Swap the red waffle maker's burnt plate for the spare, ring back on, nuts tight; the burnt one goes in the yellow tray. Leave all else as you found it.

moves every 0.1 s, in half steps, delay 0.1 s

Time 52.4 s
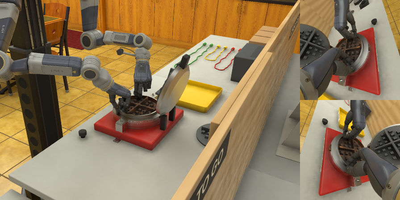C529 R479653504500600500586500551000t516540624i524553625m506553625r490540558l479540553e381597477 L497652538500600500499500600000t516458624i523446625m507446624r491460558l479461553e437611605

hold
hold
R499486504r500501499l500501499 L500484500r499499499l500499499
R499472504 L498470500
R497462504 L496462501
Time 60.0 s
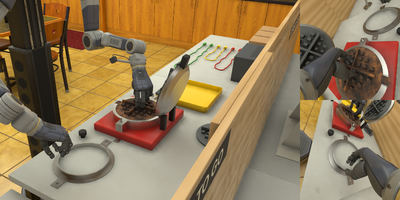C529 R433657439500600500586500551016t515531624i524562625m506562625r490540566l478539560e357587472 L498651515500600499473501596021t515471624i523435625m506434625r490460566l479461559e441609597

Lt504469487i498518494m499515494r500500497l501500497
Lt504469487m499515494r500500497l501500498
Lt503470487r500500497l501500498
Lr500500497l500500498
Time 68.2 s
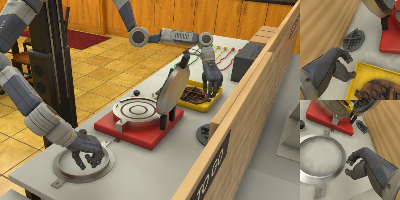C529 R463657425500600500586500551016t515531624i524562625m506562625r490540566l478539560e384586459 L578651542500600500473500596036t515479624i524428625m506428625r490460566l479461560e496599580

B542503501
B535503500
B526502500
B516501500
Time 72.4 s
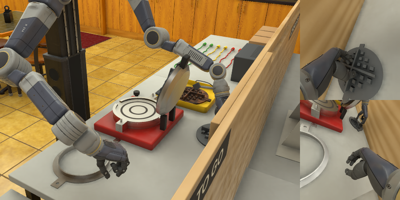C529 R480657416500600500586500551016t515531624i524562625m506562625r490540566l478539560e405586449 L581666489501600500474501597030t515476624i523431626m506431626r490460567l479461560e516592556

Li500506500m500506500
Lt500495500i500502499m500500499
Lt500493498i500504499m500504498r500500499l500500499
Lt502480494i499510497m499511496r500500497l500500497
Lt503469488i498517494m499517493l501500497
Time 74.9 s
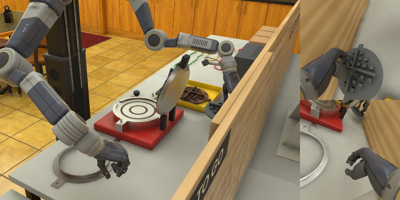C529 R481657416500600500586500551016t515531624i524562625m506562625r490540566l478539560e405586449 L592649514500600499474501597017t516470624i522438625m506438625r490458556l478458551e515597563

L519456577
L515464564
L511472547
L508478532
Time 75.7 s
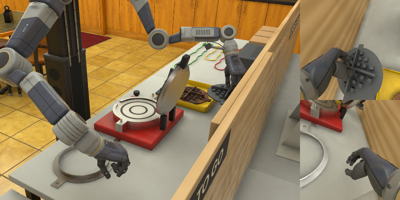C529 R481657416500600500586500551016t515531624i524562625m506562625r490540566l478539560e405586449 L597640533500600500474500597017t515470624i522438625m506437625r490457556l478458551e518597569

hold
hold
hold
L496492499
hold
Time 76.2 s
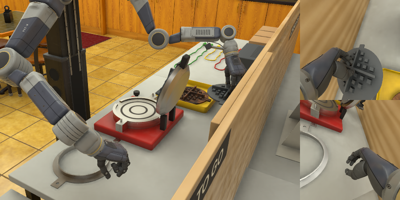C529 R481657416500600500586500551016t515531624i524562625m506562625r490540566l478539560e405586449 L597640533500600500474500597018t515470624i523438625m506437625r490457556l478458551e518597569

hold
hold
hold
B493499500
B480498500
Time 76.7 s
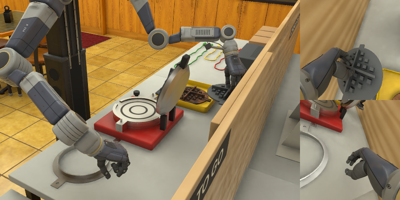C529 R481657416500600500586500551016t515531624i524562625m506562625r490540566l478539560e405586449 L597640533500600500474500597018t515470624i523438625m506437625r490457556l478458551e518597569

B466497499
B454496499
B445495499
B441495499
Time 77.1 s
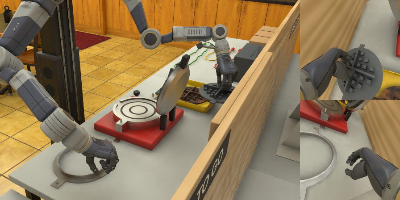C529 R466657423500600500586500551016t515531624i524562625m506562625r490540566l478539560e385586458 L582640539500600500474500597018t514470624i523438625m506437625r490457556l478458551e499598577

B441495499
B444495499
B450496499
B459497499
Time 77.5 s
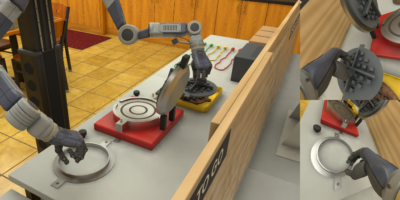C529 R441657434500600500586500551016t515531624i524562625m506562625r490540566l478539560e363586468 L558640549500600500475500597018t514470624i523438625m506437625r490457556l478458551e477597587

B471497499
B484498500
L504498499
hold
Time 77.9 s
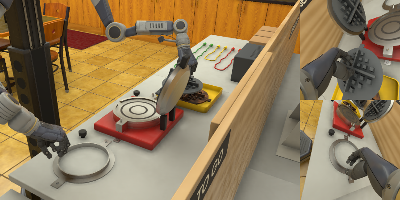C529 R430657438500600500586500550016t515531624i524562625m506562625r490540566l478539560e356586471 L547640554501600500475501597018t514470624i523438625m506437625r490457556l478458551e470597591

hold
hold
hold
hold
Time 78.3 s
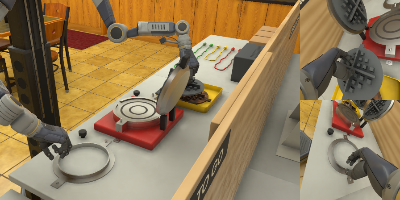C529 R432657438500600500586500551016t515531624i524562625m506562625r490540566l478539560e356586471 L549641553500600500475500597018t514470624i523438625m506437625r490457556l478458551e470598591

hold
hold
hold
hold
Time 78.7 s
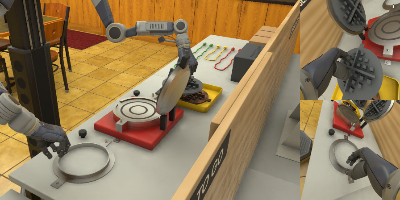C529 R431657438500600500586500550016t515531624i524562625m506562625r490540566l478539560e356586471 L548640554500600500475500597018t514470624i523438625m506437625r490457556l478458551e470597591

L487494501500494500500
L475492503500488500500
L461494502500478500500
L451494500500470500500
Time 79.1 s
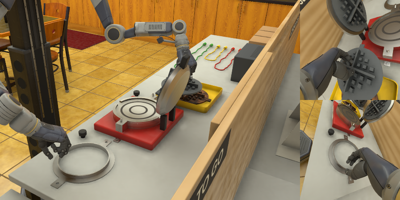C529 R432657438500600500586500550016t515531624i524562625m506562625r490540566l478539560e356586471 L545640554500600500468500595018t514470624i523438625m506437625r490457556l478458551e463601591

L443496500500466500500
L442494502500464500500
L440494502500462500500
L443494500500462500500
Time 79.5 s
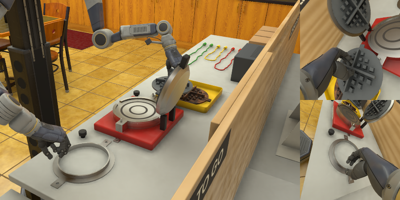C529 R431657438500600500586500550016t515531624i524562625m506562625r490540566l478539560e356586471 L533641553500600500444500583018t514470624i523438625m506437625r490457556l478458551e446608597

L441494500500462500500
L441494500500462500500
L443494498500464500500t504468486i499515495
L448492493500464500500
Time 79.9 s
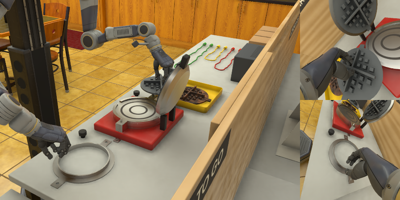C529 R431657438500600500586500550016t515531624i524562625m506562625r490540566l478539560e356586471 L522641553500600500425500566018t514470624i523438625m506437625r490457556l478458551e436611604

L455494482498462502500
L459496473498462502500
L463496464500462502500
L468494459500462500500
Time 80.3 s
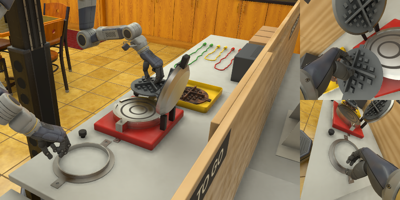C529 R431657438500600500586500550016t515531624i524562625m506562625r490540566l478539560e356586471 L510641548500600500408500540018t515470624i523438625m506437625r490457556l478458551e432611610

L471494453500462500500
L471496453500462500500
L471496453500462500500
L473496454500462502500
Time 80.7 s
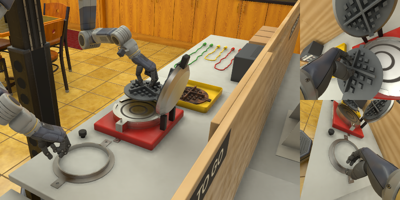C529 R431657438500600500586500550016t515531624i524562625m506562625r490540566l478539560e356586471 L504641537501600500401500512018t515470624i523438625m506437625r490457556l478458551e435611603

L473494454498462502500
L474494456498464500500
L477494463500470500500
L480496467500476500500
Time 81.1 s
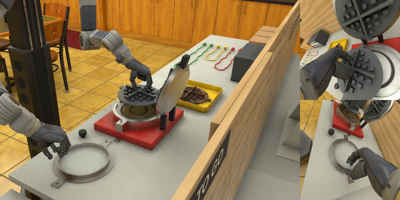C529 R431657438500600500586500550016t515531624i524562625m506562625r490540566l478539560e356586471 L499641527500600500401500484018t515470624i523438625m506437625r490457556l478458551e437608591

L484506468500484502500
L490514469500490502500
L497518473
L504514478
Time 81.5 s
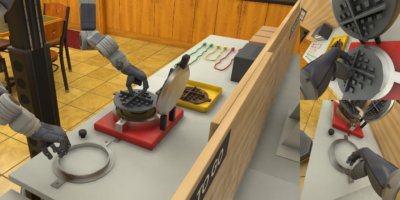C529 R431657438500600500586500550016t515531624i524562625m506562625r490540566l478539560e356586471 L496644519500600501404500473018t515470624i523438625m506437625r490457556l478458551e438605583

L509508486
L512504492
L509498496
hold
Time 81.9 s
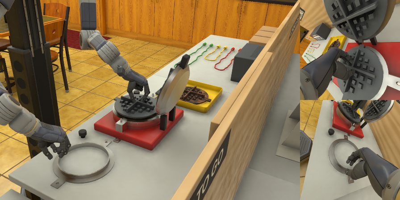C529 R431657438500600500586500550016t515531624i524562625m506562625r490540566l478539560e356586471 L498647516499600500404500473018t515470624i523438625m506437625r490457556l478458551e439604581

hold
L499494504
hold
hold
hold
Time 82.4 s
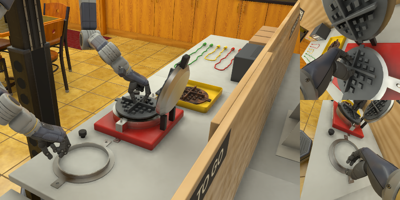C529 R431657438500600500586500550016t515531624i524562625m506562625r490540566l478539560e356586471 L498648516499600500404500474018t515470624i523438625m506437625r490457556l478458551e439604581

hold
L501494504
hold
L501494504
L501500504
L499508504
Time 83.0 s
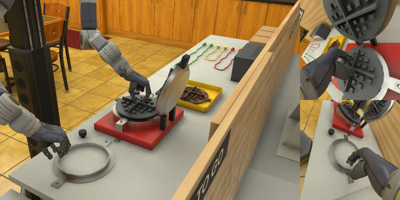C529 R431657438500600500586500550016t515531624i524562625m506562625r490540566l478539560e356586471 L499648516499600500404500474018t515470624i523438625m506437625r490457556l478458551e440604581

L500512502
L500510502
L500502502
hold
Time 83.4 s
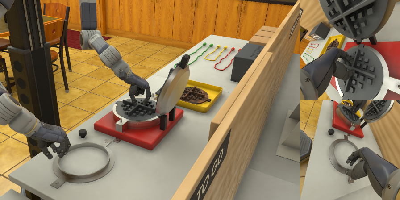C529 R431657438500600500586500550016t515531624i524562625m506562625r490540566l478539560e356586471 L499651516500600500404500473018t515470624i523438625m506437625r490457556l478458551e440604581

L499498504
hold
L499502504500500500500t501475491i499512496m499513494
L499500504t500491498i500504499m500505499
L499498504t500501500i500499500m500499500
L500496502t500502500i500498500m500498500
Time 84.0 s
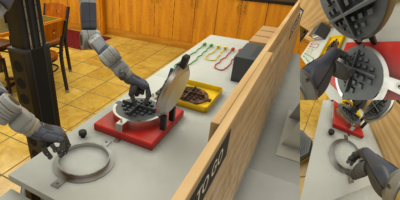C529 R431657438500600500586500550016t515531624i524562625m506562625r490540566l478539560e356586471 L499651516500600500404500473019t515472624i523438625m507437626r490457556l478458551e440604581

R499500504 L500490502t500503500i500496500m499497500
R499500504 L497472504t500503500i500496500m500496500
L496456501500504500500t500499500i501500500m500503500r500503510l501503509
R500498502 L488454491500514500500t501483496i500509498m500509497r500503509l501502508
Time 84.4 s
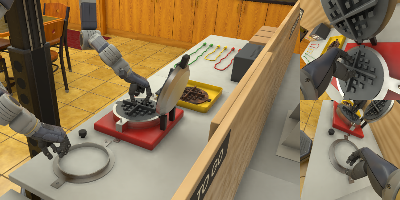C529 R431657438500600500586500550016t515531624i524562625m506562625r490540566l478539560e356587471 L499647516500600500403500474027t515475624i523434625m506433626r490457556l478459551e440604581

R502500502 L479460481500524500500t500496500i500503500m500504499r500501508l500501506
L475476474500532500500t500499500i500501500m500501500e489502504
R501500504 L471490472500536500500t501485495i499508498m500508497r500500499l500500499
L469498473500538500500t500501501i501500500m500499501r500500501l500500501
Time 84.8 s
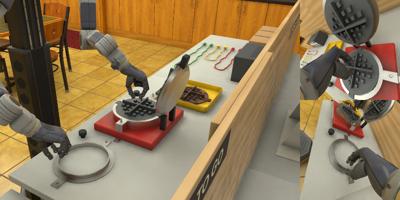C529 R432658438500600500586500550016t515531624i524562625m506562625r490540566l478539560e356587471 L494640511500600500400500493014t515468623i523438625m506439625r490460566l478461559e438604582

R500500502 L469500471500538500500t500494499i500503499m500502499r500500499l501500500
R500500502 L471498472498538500500t499509503i501495501m500495502r500500501l500500501
R502502502 L471498472498538500500
L471498472500536500500
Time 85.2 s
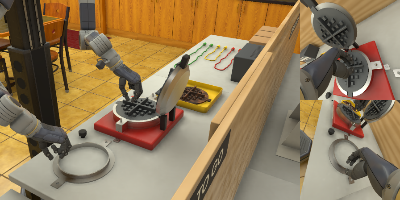C529 R432658438500600500586500551016t515531624i524562625m506562625r490540566l478539560e357587471 L488640504500600500403500523010t515465623i524440624m506440624r490460566l479461559e437605584

R499500504 L471498472500536500500i500499501
R499500504 L471498472500538500500m500499500
L471498472500538502500
R502500502 L471498472498536502500
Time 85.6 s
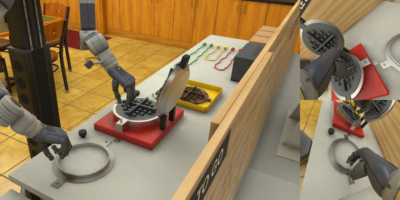C529 R432659438500600500586500550016t515531624i524562625m506562625r490540566l478539560e357587471 L482640497500600501413500549016t515468624i524438626m506438625r490460566l478461560e438606585

L471498472498536500500
R502500502 L471500472500538500500
R499500504 L471498472500538500500
R499500504 L471498472498536500500
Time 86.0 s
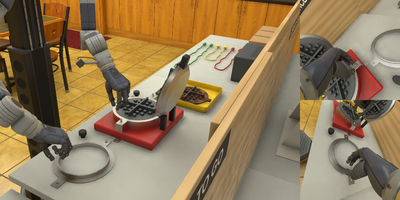C529 R433659438500600500586500550016t515531624i524562625m506562625r490540566l478539560e357587471 L476640491500600501428500569016t515468624i524438626m506437625r490460566l478461560e438605584

R500500502 L471498472498536500500
R502500502 L471498472500538502500
L471500472500538502500
L469506471498536500500
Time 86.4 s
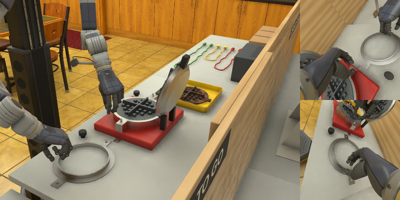C529 R433660438500600500586500550016t515531624i524562625m506562625r490540566l478539560e358587471 L469640483500600500454500589016t515468624i524438626m506437625r490460566l478461560e440604581

R499500504 L465516472500536500500
L457538473500536500500
L450560473498536500500
L452566478498532500500
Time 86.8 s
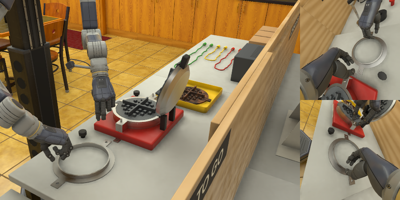C529 R433660438500600500586500550016t515531624i524562625m506562625r490540566l478539560e358587471 L461647476500600500480500598016t515468624i524438626m506437625r490460566l478461560e442602577

L457562481500526500500
R502500502 L468546487500518502500
L479530494498512502500
L490514498498506500500
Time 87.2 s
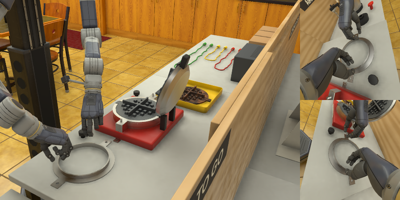C529 R433660438500600500586500550016t515531624i524562625m506562625r490540566l478539560e358587471 L453658472500600501497499600016t515469624i524438626m506437625r490460566l478461560e442600574

L496502501
hold
hold
hold
